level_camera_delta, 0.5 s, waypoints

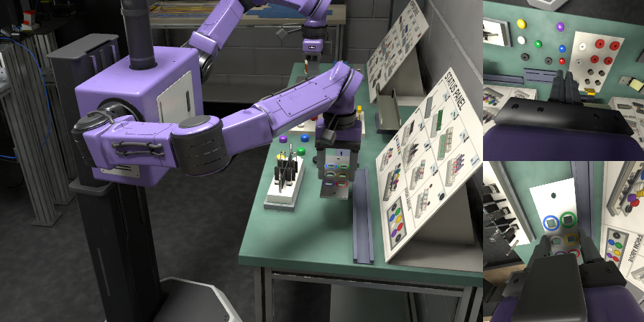R 189 579 959, 1 100 -1, 97 -1 -23, 58. L 177 489 1308, 0 100 0, 25 0 97, 5. Camera 672, -2 49 87, 100 4 0

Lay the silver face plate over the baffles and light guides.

R478469559501502500488 L500500500500500500502
